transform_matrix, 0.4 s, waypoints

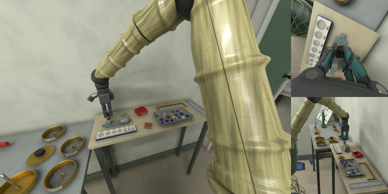R 685 -14 96, 1 0 -100, 100 1 1, 25. Camera 134 -36 464, 82 -35 -46, -39 -92 0
matrix: -0.010 1.000 0.009 0.685 1.000 0.010 0.005 -0.014 0.005 0.009 -1.000 0.096; gripper: 0.025

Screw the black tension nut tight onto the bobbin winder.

gripper: 0.040
